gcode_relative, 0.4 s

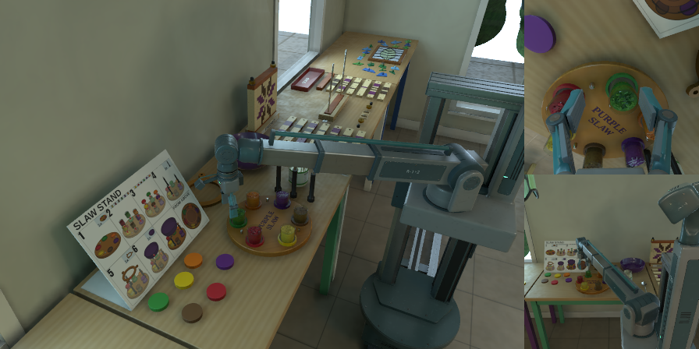R 450 -649 115, 0 0 -100, -66 -75 0, 66. Base. Camera 1331 -120 971, -74 -35 -58, -43 91 0

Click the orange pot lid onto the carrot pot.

G91 G1 X87.6 Y-22.9 Z-27.0 A0.0 B0.0 C0.0 S74.4
